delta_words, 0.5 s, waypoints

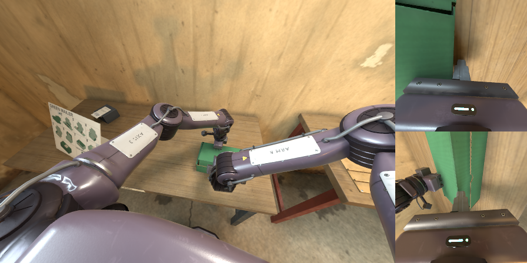R 83 580 301, 1 76 65, -17 64 -75, 0. L 125 679 483, 4 98 18, 22 -18 96, 0. Base. Head 20 48. Camera 709, 0 75 67, 100 0 0

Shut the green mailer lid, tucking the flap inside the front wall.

R right 14 up 10 away 27 tipnear 19 tipleft 4 L up 21 away 1 tipaway 2 open 1
